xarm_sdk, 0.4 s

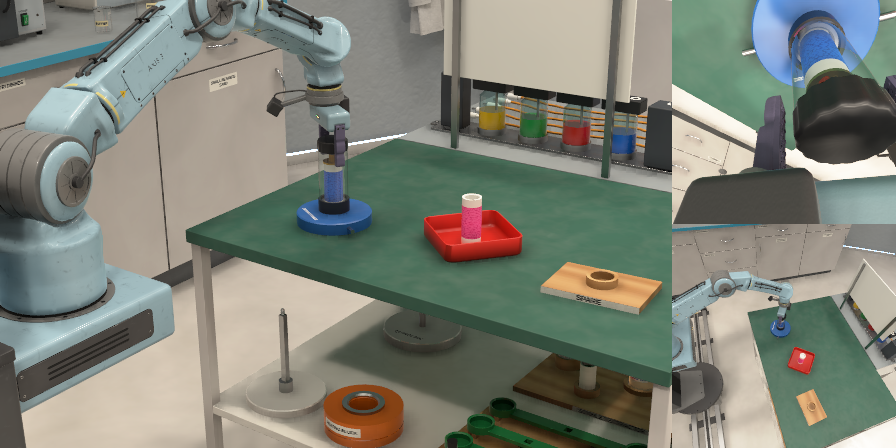R 742 58 135, 0 0 -100, -53 -85 0, 68. Base. Camera -799 -1170 762, 73 57 -37, 61 -79 -2
arm.set_servo_cartesian([742.5, 58.4, 134.7, -179.9, -0.2, -32.3])
arm.set_gripper_position(799)
base.move(0.0, 0.0, 0.0)

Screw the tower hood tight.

arm.set_servo_cartesian([711.5, 61.2, 135.2, -180.2, 0.1, 21.6])
base.move(0.0, -0.1, 0.0)
